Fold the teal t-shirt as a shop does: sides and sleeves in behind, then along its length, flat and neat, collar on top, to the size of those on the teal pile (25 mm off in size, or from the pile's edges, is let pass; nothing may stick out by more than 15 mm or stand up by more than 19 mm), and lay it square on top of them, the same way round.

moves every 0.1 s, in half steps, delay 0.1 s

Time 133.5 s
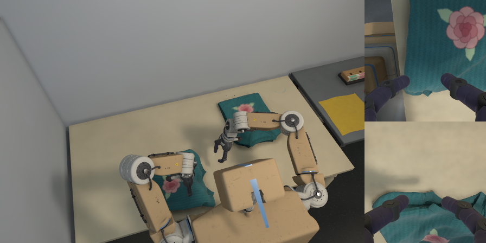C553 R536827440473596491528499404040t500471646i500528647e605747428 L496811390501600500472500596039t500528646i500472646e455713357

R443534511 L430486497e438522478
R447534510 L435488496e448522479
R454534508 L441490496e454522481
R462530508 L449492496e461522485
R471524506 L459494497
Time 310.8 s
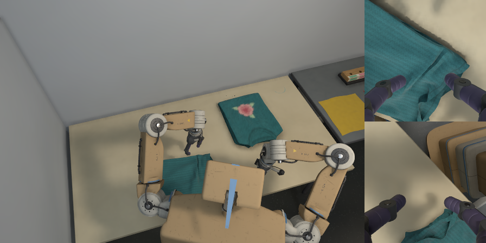C553 R579816402492600499444494417049t500467646i500532647e630729381 L511816443496600497575505566050t500533646i500467647e471726414

R434522498496538501500t500498500i500502500 L529522504498526502500t500502500i500498500
R436524499498538500500 L529524504498526502500
R436524499498536500500i500502500 L529524504500524502500
R438524497496536501500t500499500 L529524504500524502500i500499500e537530510
R440524499497536503500 L528524504498524500500e534536513
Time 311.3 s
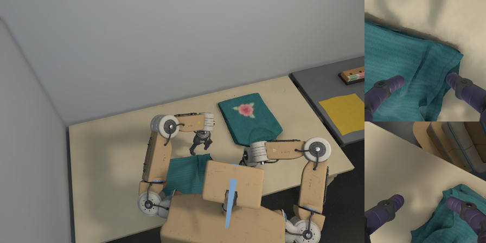C553 R561823402491600498419492442053t500465646i500534647e615734390 L519823445492600498589508545053t500535646i500466647e482731416

R447526499498532502500 L525526503498520500500
R449530499498528500500 L523528501500518502500
R452530496498526500500 L521530502500518502500
R458530497500524502500 L519530502500516500500e526536509
R463530498500522502500 L519528502500514500500e523538509
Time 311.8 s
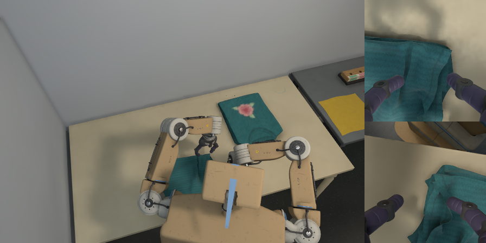C553 R547831402491600498406490467054t500464646i500535647e602742394 L525831446491600497596510528054t500535646i500465647e490739417

R467526499498520500500 L516526501500512500500e522532506
R473522500498516500500 L512522499500512502500e519530504
R477518499500512500500 L510518500500510502500e515526503
R487510497500508500500 L506508499e511518502
R495502497 Le504508501
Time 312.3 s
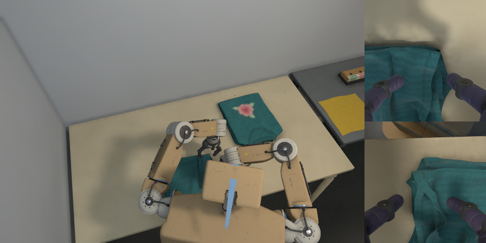C553 R539838402490600498402490482054t500464646i500535647e595747395 L529838447489599498598511518054t500535646i500465647e494746418

hold
hold
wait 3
R502498500
hold
R502496498
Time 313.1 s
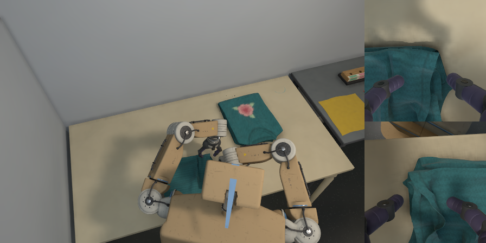C553 R539838402490599498402490482054t500464646i500535647e595747396 L529838447489599498598511518054t500535646i500465647e494746418

hold
hold
R502504498 L500504498
R501512496 L502512498
R501516496 L502516498
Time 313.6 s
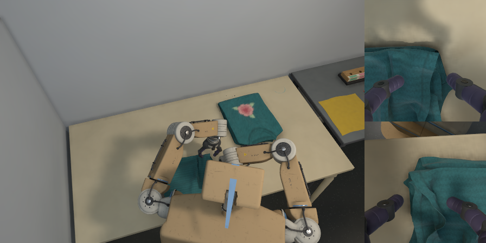C553 R539839402490599498402490482054t500464646i500535647e595748396 L529839447489599498598511518054t500535646i500465647e495747419

R503520495 L501518496
R503524493 L501522496
R503524493 L502524498
R503522495 L502524498
R503520495 L502522498e502532508
